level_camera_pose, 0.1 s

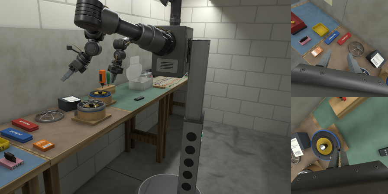R -246 360 1599, -29 96 3, 71 20 67, 8. L -399 227 1056, -70 71 -3, -4 0 100, 50. Base. Camera 531, 1 29 96, 100 -3 0
R439590650471596503571520567008 L400557514430571497496500600050 B500500500

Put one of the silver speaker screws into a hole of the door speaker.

R431592638483599500573513567000
